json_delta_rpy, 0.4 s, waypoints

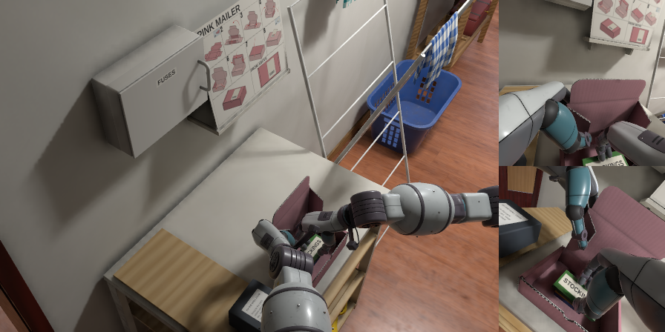R 612 17 839, 2 1 -100, 99 16 2, 29, tips 22 34 153, 30 83 153, 6 82 154. L 677 89 921, 2 -64 -77, -100 -2 -1, 30, tips 22 -31 153, 29 -82 155, 6 -81 155. Base. Camera 249 826 2094, 41 -55 -73, -80 -60 0

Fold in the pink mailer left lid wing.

{"right": {"position": {"x": -1.9, "y": -1.0, "z": -11.0}, "rotation": {"roll": -0.6, "pitch": 1.3, "yaw": 0.1}, "grip": 0.11, "thumb": {"thumb_x": 0.0, "thumb_y": 7.0, "thumb_z": -1.0}, "index": {"index_x": 0.0, "index_y": -3.0, "index_z": 0.0}, "middle": {"middle_x": 0.0, "middle_y": -0.5, "middle_z": 0.5}}, "left": {"position": {"x": 4.0, "y": 0.4, "z": -1.9}, "rotation": {"roll": 0.9, "pitch": 0.0, "yaw": -0.2}, "grip": 0.14, "thumb": {"thumb_x": 0.2, "thumb_y": -11.4, "thumb_z": -2.3}, "index": {"index_x": 0.1, "index_y": 8.3, "index_z": -1.9}, "middle": {"middle_x": 0.0, "middle_y": 4.9, "middle_z": -1.2}}, "base": {"forward": 0.0, "left": 0.1, "turn_left": 0.0}}
